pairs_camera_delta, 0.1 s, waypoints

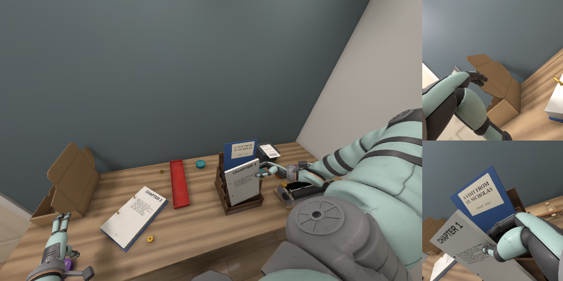R 184 134 573, -93 34 -14, -28 -42 86, 1, tips 12 32 104, 21 45 105, 6 47 105. L -452 306 460, -37 26 89, 36 93 -12, 81, tips 13 26 95, 18 -104 95, 3 -104 96. Base. Camera 645, 5 -79 -61

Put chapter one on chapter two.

R: position x=-10 y=-48 z=-26 rotation rx=+0.7 ry=+1.5 rz=-3.1 grip=-1 thumb thumb_x=+6 thumb_y=+35 thumb_z=-22 index index_x=-5 index_y=-18 index_z=-10 middle middle_x=-2 middle_y=-18 middle_z=-11 | L: position x=+0 y=+0 z=+0 thumb thumb_x=+0 thumb_y=+0 thumb_z=+0 index index_x=+0 index_y=+0 index_z=+1 middle middle_x=+0 middle_y=+0 middle_z=+0 | base forward=+0 left=-1 turn_left=+0.0
